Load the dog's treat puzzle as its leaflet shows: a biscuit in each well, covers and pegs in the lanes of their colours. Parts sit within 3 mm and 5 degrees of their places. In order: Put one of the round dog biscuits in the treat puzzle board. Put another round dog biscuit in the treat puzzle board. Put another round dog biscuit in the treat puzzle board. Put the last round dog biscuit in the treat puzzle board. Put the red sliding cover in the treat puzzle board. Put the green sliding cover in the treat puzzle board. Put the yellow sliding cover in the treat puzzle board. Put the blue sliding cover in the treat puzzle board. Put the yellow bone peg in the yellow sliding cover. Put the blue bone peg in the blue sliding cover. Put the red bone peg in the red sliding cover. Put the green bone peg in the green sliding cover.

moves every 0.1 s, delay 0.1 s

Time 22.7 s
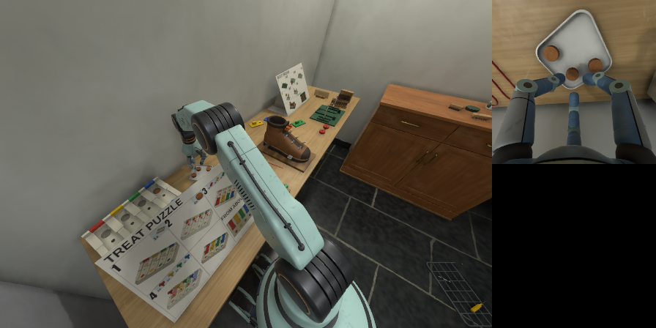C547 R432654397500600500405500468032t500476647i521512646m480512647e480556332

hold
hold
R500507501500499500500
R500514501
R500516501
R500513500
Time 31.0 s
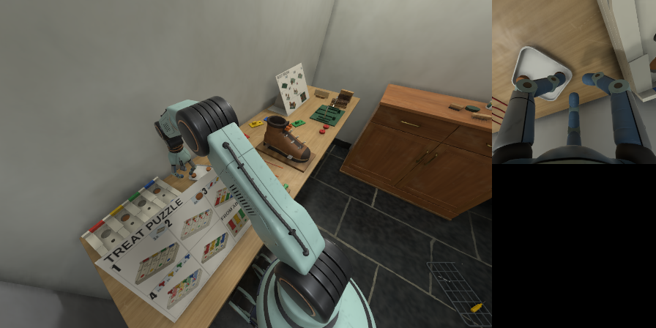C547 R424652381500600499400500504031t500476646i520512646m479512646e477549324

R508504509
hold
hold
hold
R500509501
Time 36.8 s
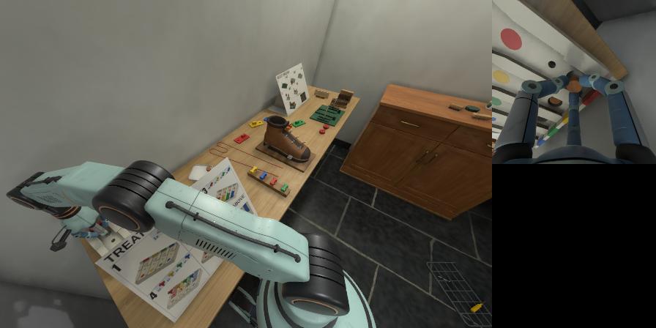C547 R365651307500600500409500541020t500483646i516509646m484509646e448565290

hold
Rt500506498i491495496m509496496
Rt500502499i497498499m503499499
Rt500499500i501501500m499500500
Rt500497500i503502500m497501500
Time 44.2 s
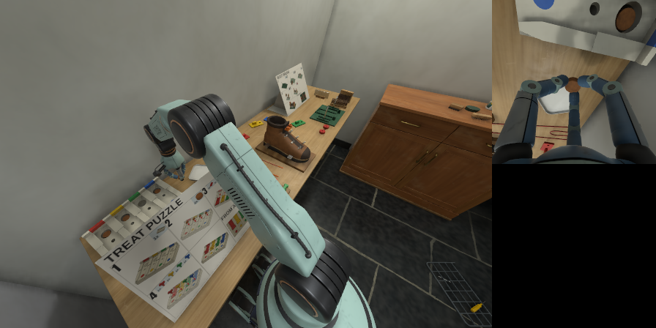C547 R416649369501600501432500573020t500481646i513508646m483510647e475546319

R452495457500491501500t500508497i491496496m510492495
R452496458500491501500
R456498461499492500500
R462499466499494500500t500509496i491495495
R471500474500496501500i490495495m511491494
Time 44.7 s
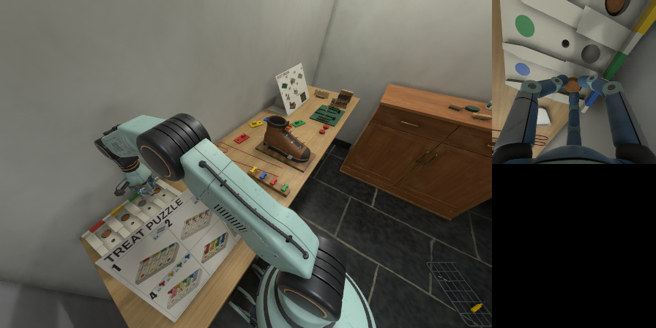C547 R391647347501600500421501561020t500481647i513508646m483510647e464551309

R481500483
R491500491t500510496i489494495m512491494
Ri489494494m513491493
hold
Rt500511495
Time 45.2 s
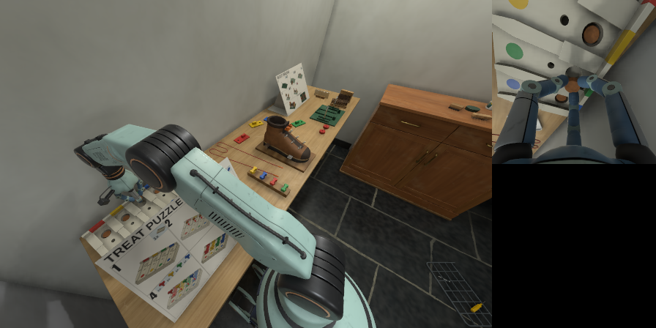C547 R384647340500600501420500559019t500481647i513508646m483510647e459554305

R500501500
R499506500
R498511499499500500500
R499511499
R500509500
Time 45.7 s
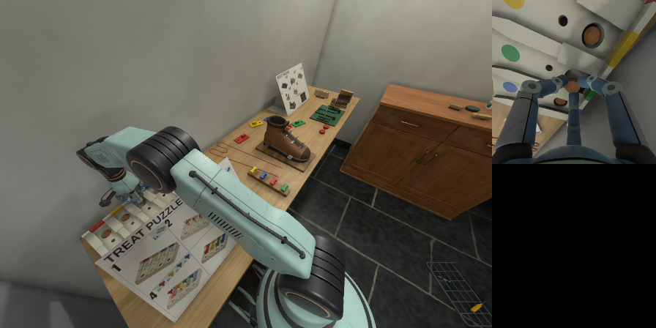C547 R384650340500600500420500559019t500482646i513508646m483510647e458556305

R500506500
hold
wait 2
Rt500505498i495497498m507495497
Rt500501500i499500500m501500500
Rt500498500i502501500m498501500
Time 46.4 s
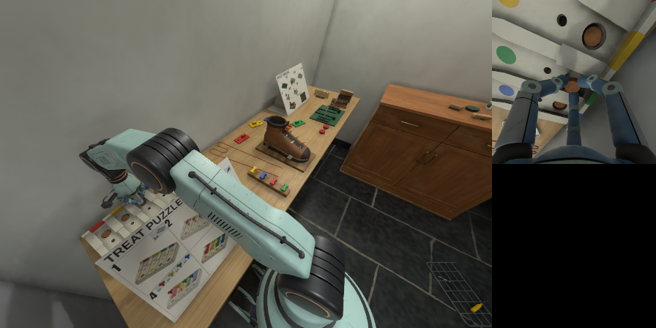C547 R384652340500600500420500559019t500481647i513508646m483510647e458557306

Rt500496500i503502500m496502500
Rt500491499i511506499m492504499
Rt500491499
Rt500495500i508504500m496502500
hold
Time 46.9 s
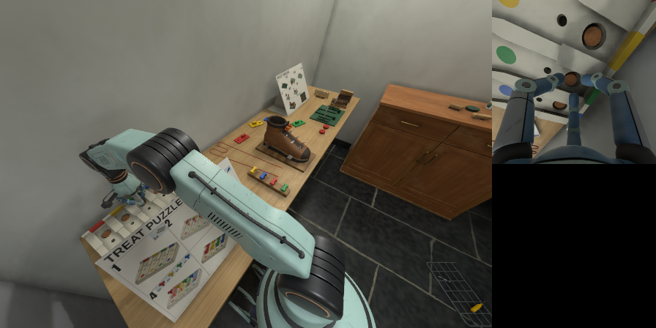C547 R384652340500600500420500559036t500473646i521512646m476513647e458557306

hold
Rm501500500
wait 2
R500492500500499500500
R501484500500497500500
R503484502500493500500
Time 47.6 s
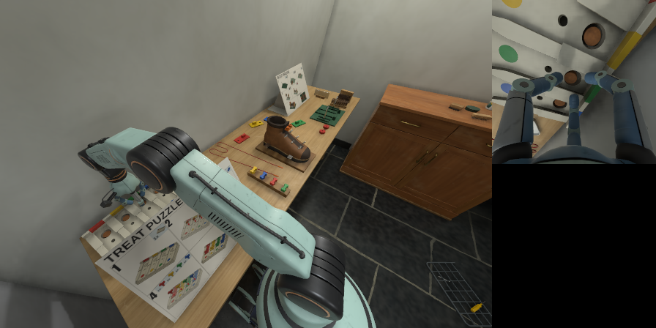C547 R384649340500600500419500558040t500472647i524514646m476514647e458556305

R505489503500491500500
R504495502500494500500
R502499501
hold
hold
Rt500501500
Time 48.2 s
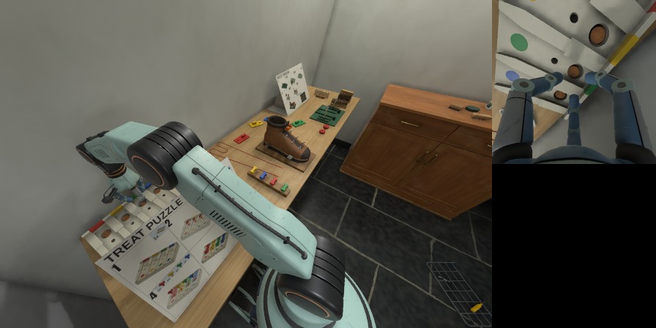C547 R385645341500600500414500550040t500472647i524514646m476514647e460553305

Rt500504502i498500502m502499502
Rt500527500i496500506m502498506
Rt500547493i491499508m507495507
Rt500552484i493500507m508494506
Rt500538483i492498503m508495503
Rt500519488
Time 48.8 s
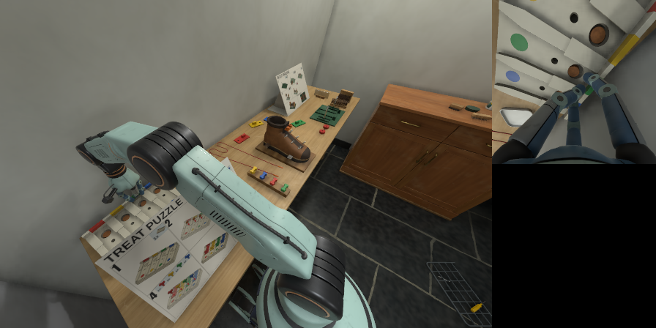C547 R385645341500600500414500550028t500520640i519515655m480511655e460553305

Rt500505496i495498500
Rt500496503i495497497m504498496
Rt500486509i495495486m505497484
Rt500474515i497494467m505498467
Rt500479510i506499459m496503459
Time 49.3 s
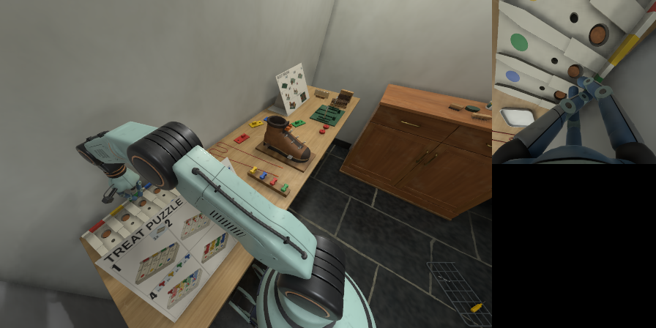C547 R385645341500600500414500550014t500523638i508508648m491505647e460553305

Rt500480508i509503467m492505469
Rt500484507m497505482
Rt500491503i503503495m498503492
Rt500497500i502501497m498502497
R500502500i501501498
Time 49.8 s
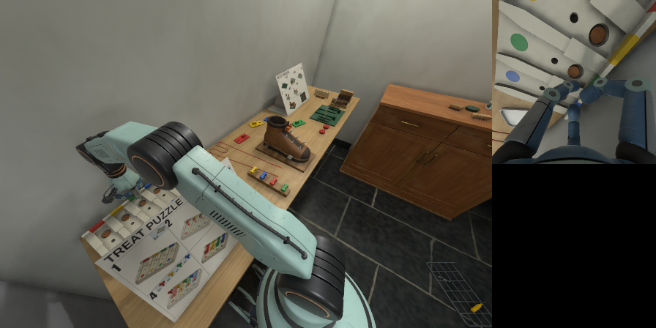C547 R385645341500600500414500550009t500502646i516509611m485509610e460553305

R500511500
R500521500
R500522500
R500517500
R500511500
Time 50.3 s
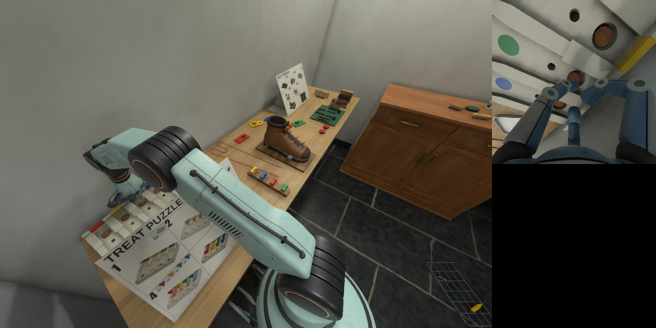C547 R385653341500600500414500550010t500500646i517510608m483510609e459556306

R500506500
R500503500
R499502500
hold
R498501499t500499501
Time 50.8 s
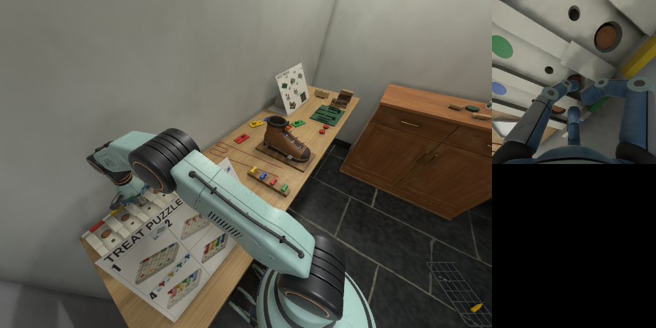C547 R385656341500600500414500550010t500501646i517510608m483510609e458558306

R497501499
R497501499
R498501499
Rt500498501
R500498500
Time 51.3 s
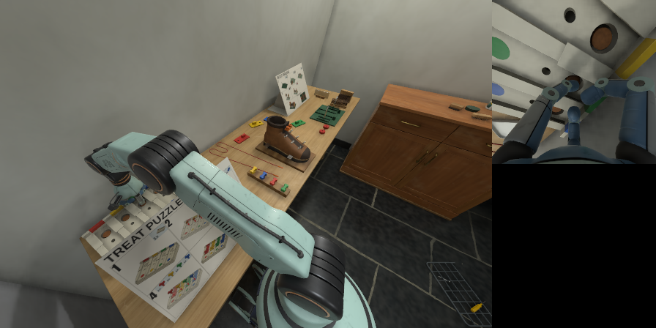C547 R384656340500600500414500550010t500501646i517510608m483510609e457559306

R500491500
R500477500
R500468500t500501500
R501477499
R500491500
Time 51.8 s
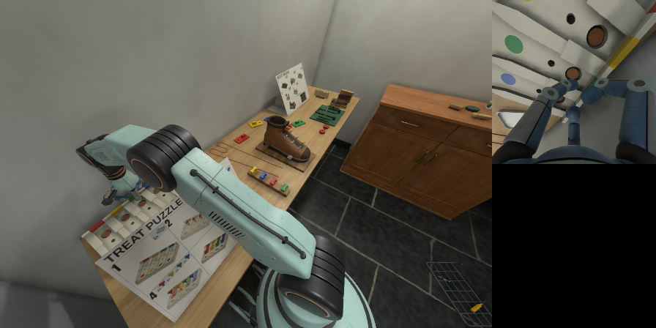C547 R384646340500600500414500550010t500500647i517510608m483510609e459555305

hold
hold
Rt500499500
Rt500488504i503502511m497502511
Rt500467508i517510531m483510531
Rt500438505i540523538m460523538
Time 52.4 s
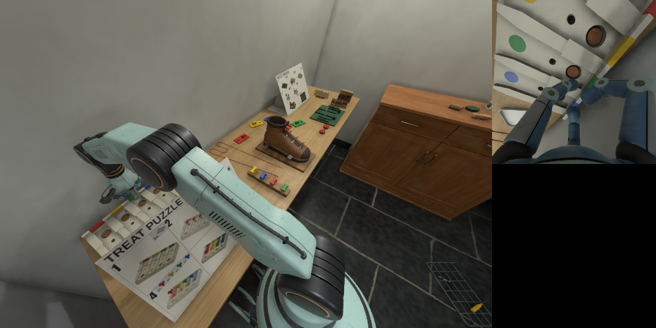C547 R384645340500600500414500550011t500498648i517510610m483510610e459554305

Rt500432497i549528527m451528527
Ri536521511m464521511
Rt500473492i519511500m481511500
Ri508505498m492504498
Rm496502499
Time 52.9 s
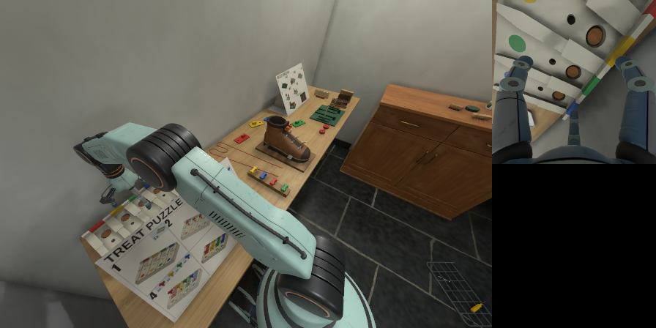C547 R384645340500600500414500550141t500420648i568539648m432539648e459554305

R501500501t500505499i496498499m503498499
R507499507500499500500t500516500i490494500m510494500
R514497516t500514500i490494500
R522496526500497500500t500510500i490494500m509495500
R529496534501495500500t500505500i490494500m509495500
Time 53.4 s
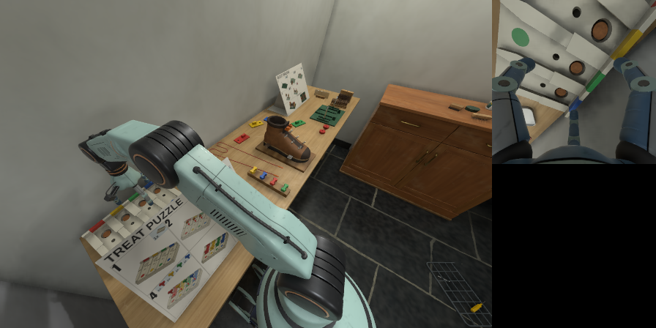C547 R387645344500600500413500550124t500431647i561535647m439535647e461553307

R533496538501495500500t500504500i490494500m509495500
R533497539500495500500t500504500i490494500m509495500
R533499539500495499500t500506500i490494500m509495500
R533501539501495499500t500507500i490494500m509495500
R532503537501496500500t500508500i490494500m509495500
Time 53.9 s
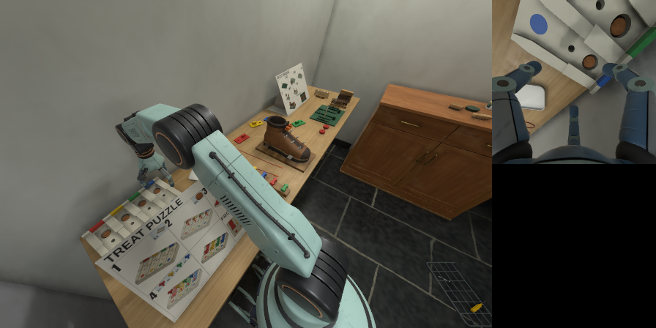C547 R404643364500600500409500541099t500438647i547527647m451528647e470549315

R529503533500497500500t500508500i490494500m510494500
R522503526500498500500t500509500i490494500m510494500
R514503518t500508500i489494500m510494500
R507502508t500511500i489494500m511494500
Rt500512500i489494500m511494500
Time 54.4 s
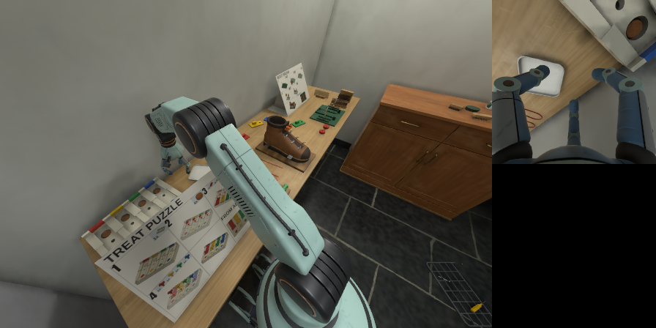C547 R417645380499600500407499536069t500451647i533519647m465520647e475549322

Rt500512500i495497500m511493500
Rt500513500i495497500m506497500
Rt500513500i497498500m505497500
Rt500502499i496498499m504498499
Rt500504498i492495497m509495497 B500497500
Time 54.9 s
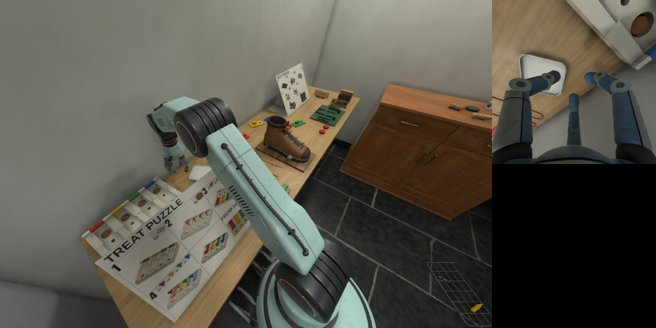C547 R418645381500600500407500536039t500470647i523513647m477513647e475549323

Rt500502499i498499499m502499499 B500492500
Rt500508499i495497498m505497498 B500486500
R501500501500499500500t500509498i493496497m507496497 B500481500
Rt500509497i490494495m510494495 B500477500
Rt500499501i505503502m495503502 B500474500
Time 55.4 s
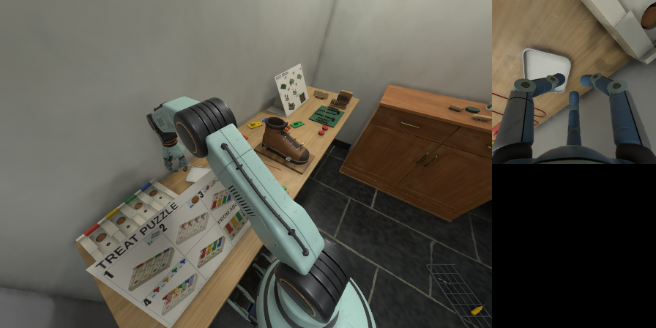C547 R418645381500600500407500536024t500477645i516509644m484509645e475549323

B500471500
Rt500495503 B500469500
B500466500
B500464500
B500463500
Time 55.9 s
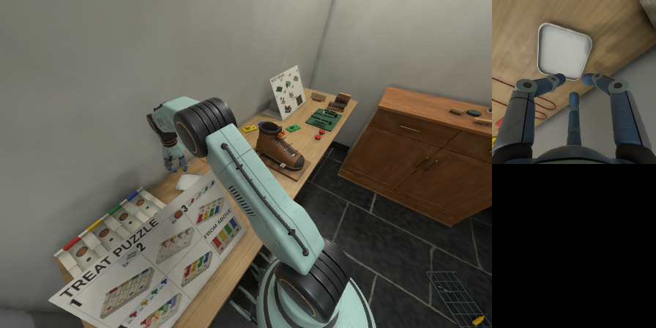C547 R418645381500600500407500536031t500476646i520512646m480512647e476549323

B501463500
B501464500
B500465500
B500467500
B500469501
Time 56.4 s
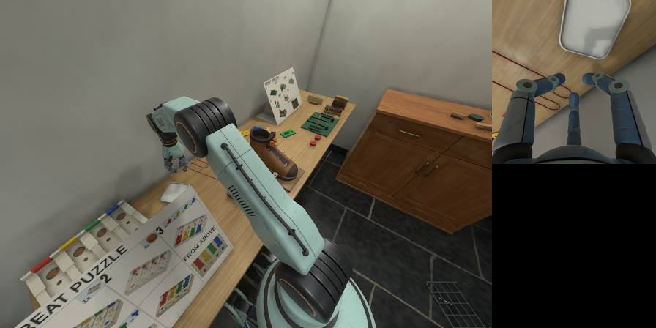C547 R418645381500600500407500536032t500476647i521512646m479512647e476549322

B500472501
B500476500
B500479499
B500483500
B500489500
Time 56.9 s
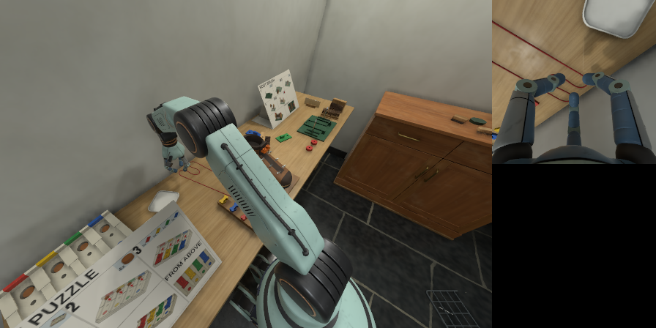C547 R418645381500600500407500536032t500476647i521512646m479512647e475549322

B500494500
hold
hold
hold
hold
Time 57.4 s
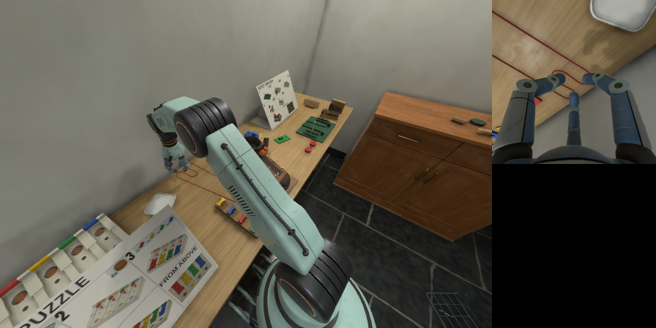C547 R418645381500600500407500536032t500476647i521512646m479512647e475549323

R507500508
R515500517500499500500
R523501527500497500500
R530502535500496500500
R534503539500495500500
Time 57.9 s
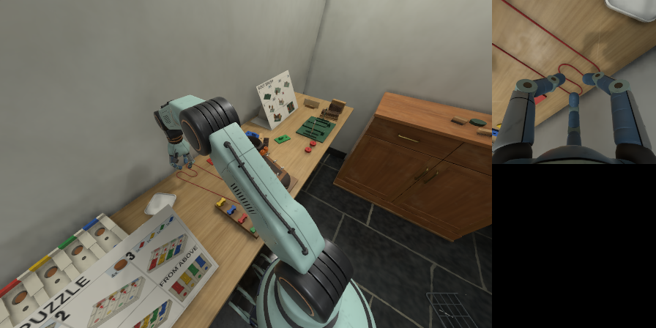C547 R424645387500600500406500534032t500476647i521512646m479512647e478550326

R535504539500495500500
R534506540501496499500
R533508539501496499500
R531509537500495500500
R529509533500496500500
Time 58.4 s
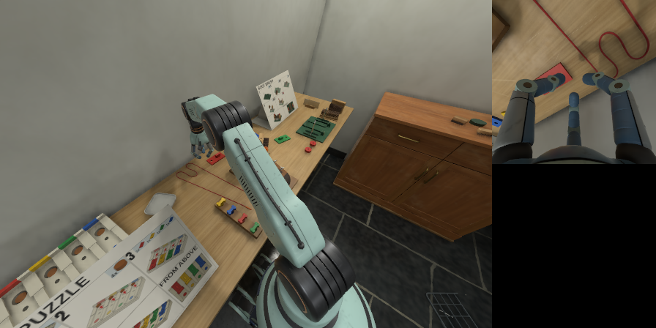C547 R442648409500600500403500525032t500476647i521512646m479512647e485558338

R522508525
R515506517
R507503509
R502501503
hold
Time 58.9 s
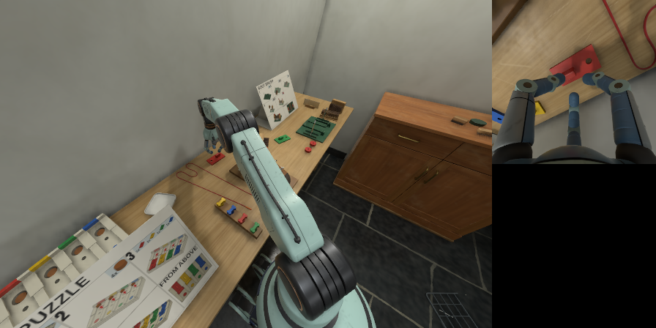C547 R452651421500600499402500522032t500476647i521512646m479512647e490567345

hold
R501511498501499500500t500502499i498499499m503498499
R503522497t500506498i494496497m507496497
R502522498t500502499i498499499m502499499
R501517500t500504499i495497498m505497498
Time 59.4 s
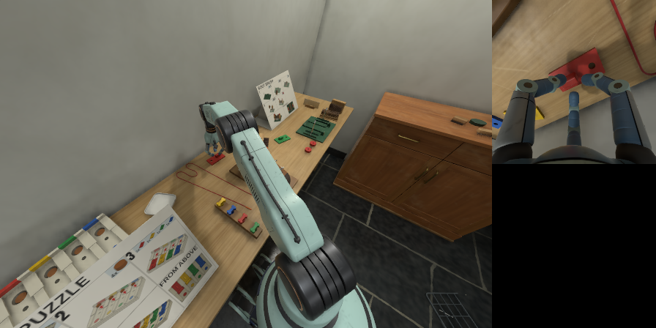C547 R453657421500600500402500521025t500479645i518510645m483510645e489567345

R500510500t500499501i501501502m498501502
Rt500501500i499500500m502499500
Rt500505498i495497498m506497497
Rt500499501i501501501m498501501
Rt500502502i499499502m501499502
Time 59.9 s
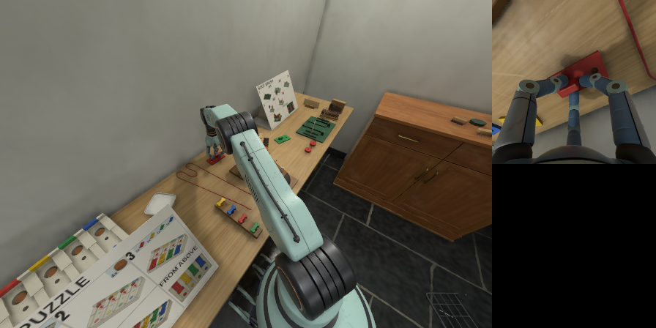C547 R453661420500600500402500521018t500482645i515509644m486508644e489569346

Rt500496502m495502503
Ri498498501
Ri496498500m498501500
Ri495497500
Ri495498500
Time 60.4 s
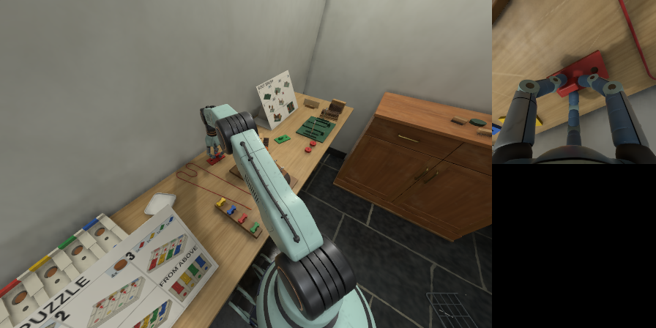C547 R453661420500600500402500521022t500479647i514508647m482510647e489569346

Ri495497500
Ri495497500
Ri495497500
Ri495497500
Rt500504499i495497497m505497498
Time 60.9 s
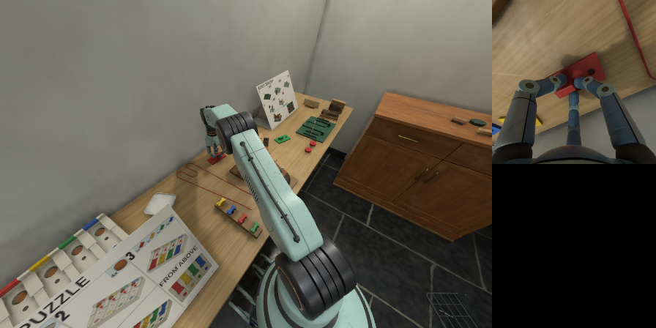C547 R453661420500600500402500521017t500478647i507504647m482510647e489569346

Rt500510496i489494492m513493494
Rt500516493i484491487m519489489
Rt500514494i485492489m517490490
Ri487493491m514491492
Rt500511495i488493492
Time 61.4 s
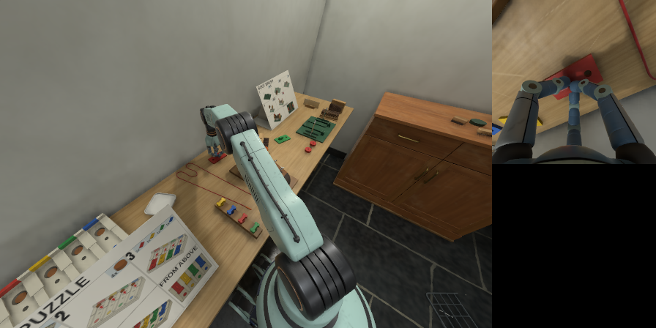C547 R453661420500600500402500521003t500485645i500500643m489507644e489569346

hold
Ri488493491
hold
R500498500
R499490498
R498482494500499500500
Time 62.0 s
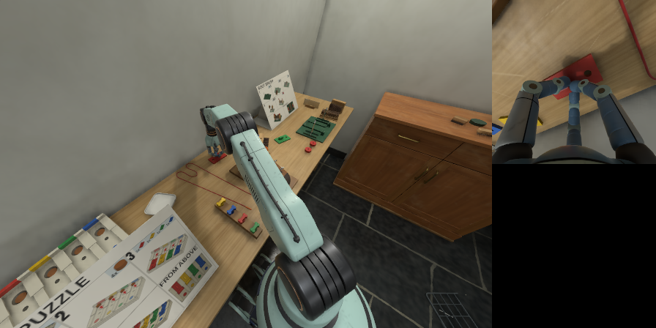C547 R453660420500600500402500521003t500485645i500500643m489507644e489568345

R493480483500494500500
R488483470500490500500
R482484457500484500500
R479485449500479499500
R478487445500477499500
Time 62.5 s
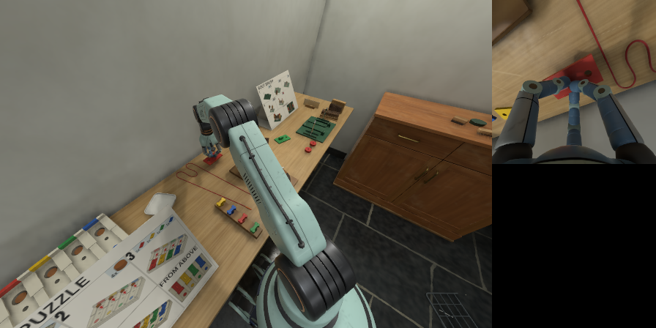C547 R448651408499600501400499506003t500485645i500500643m489507644e488554337

R477489445499477500500
R477490444499476500500
R477491444499476499500
R477492443499476499500
R477494445500477500500
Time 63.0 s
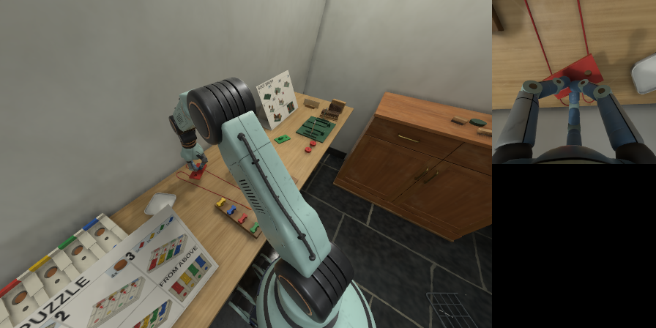C547 R436645377500600501407500462003t500485645i500500643m489507644e485538319

R479496449499480500500i489493491m513490491
R482498457499485500500
R486499468499491500500
R491499478
R495500489
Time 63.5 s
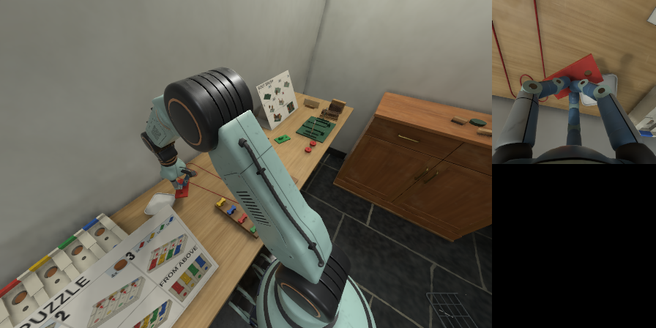C547 R426643352500600501425501434003t500485645i500500643m489507644e483531307

R498500497
hold
hold
Ri489494492
B500503500
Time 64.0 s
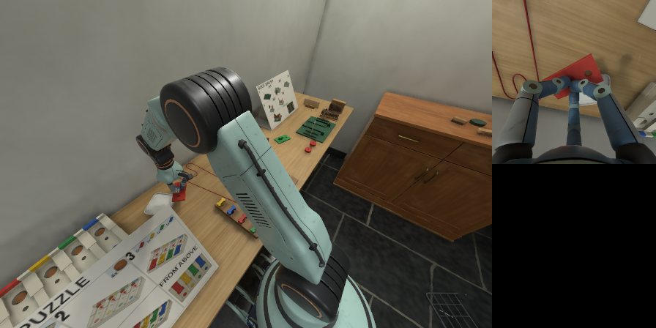C547 R424643349500600500425500434003t500485645i500500643m489507644e483530306

B500508500
B500514500
B500519500
B499523499
B499527499
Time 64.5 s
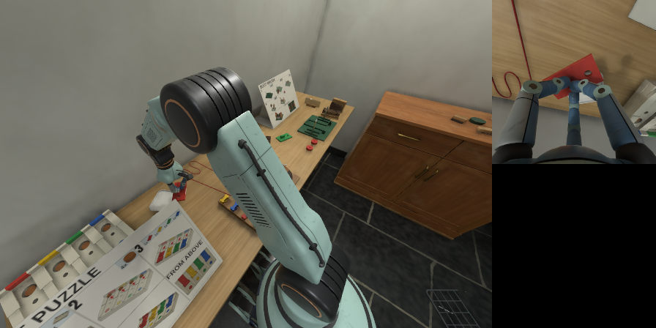C547 R424643349500600500425500434003t500485645i500500643m489507644e483530307

B500530499
B500533500
B499535500
B499536499
B499536499
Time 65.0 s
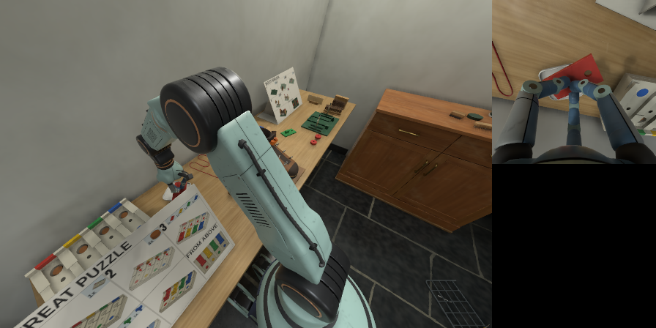C547 R425643349500600500425500434003t500485645i500500643m489507644e484530307

B500535499
B500533500
B500531500
Rt500512494i490495493m513489491 B499528499
B499524499
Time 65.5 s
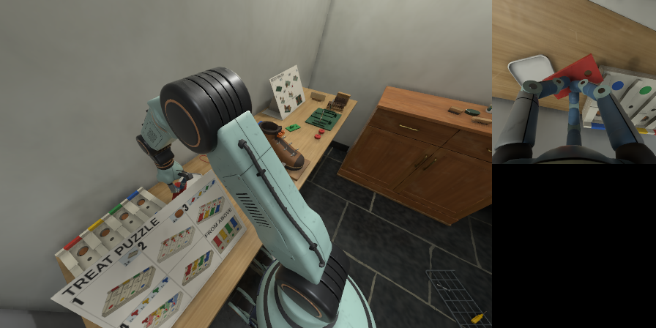C547 R425643349500600500425500434003t500485645i500500643m489507644e484530307

B500519500
B500515500
B500509500
B500504500
hold
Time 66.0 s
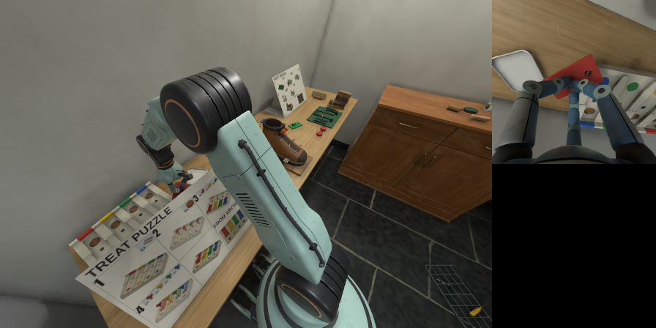C547 R425643350500600500425500434003t500485645i500500643m489506644e483530306

hold
hold
hold
R495499490500498500500
R490498478500495500500
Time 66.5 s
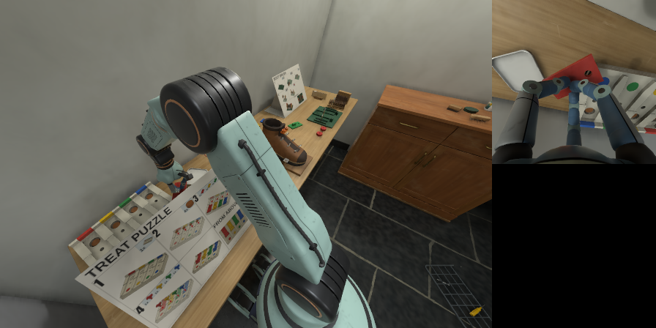C547 R424643348500600500425500433003t500485645i500500643m489506644e482530305

R483497463500489500500
R477497453500483500500
R472498447500479500500
R470499444500477500500
R470501443500477500500
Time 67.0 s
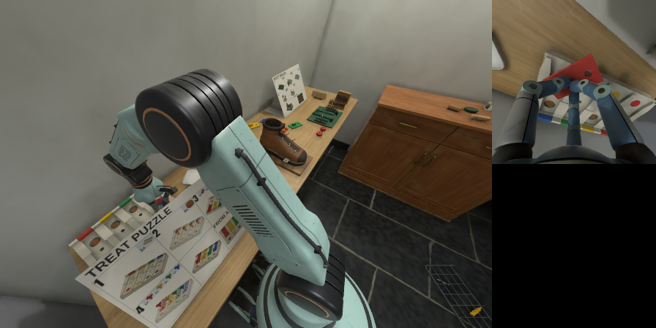C547 R413642325500600501446500416003t500485645i500500643m489506644e480529297

R471503442499477500500
R473505441499477500500
R477506441499477500500
R482507444499480500500
R488507451499484501500
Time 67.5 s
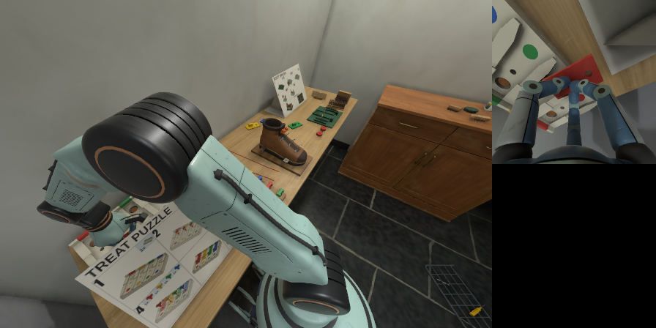C547 R399644293501600500487500401003t500485645i500500643m489506644e471531286

R493506463499490501500
R496504476500496500500
R498502488i491495494
hold
R501500500499500501500
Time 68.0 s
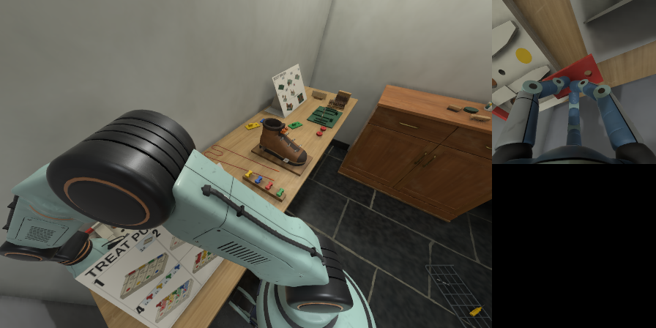C547 R396647278500600501500501400003t500485645i500500643m489506644e468533279

hold
hold
R498507501
R496514503501500501500
R487512507502500502500
